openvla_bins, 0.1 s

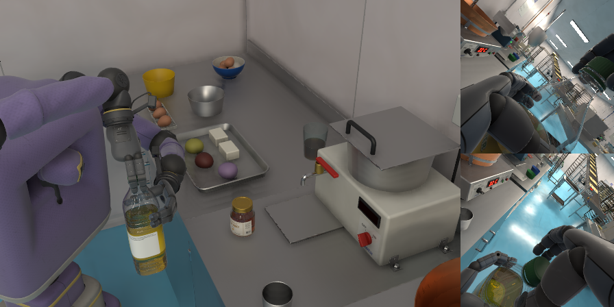R -202 49 1097, 4 83 55, 25 53 -81, 62, tips 17 1 105, 26 79 106, 7 79 106. L -195 131 1146, -67 43 -61, -75 -34 57, 77, tips 17 12 103, 26 -81 108, 7 -81 108. Camera 978, -4 -84 -55

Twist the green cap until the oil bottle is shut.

128 128 128 126 101 112 192 128 128 128 128 128 128 128 128 128 128 128 128 128 128 128 194 128 128 128 128 128 128 128 128 128
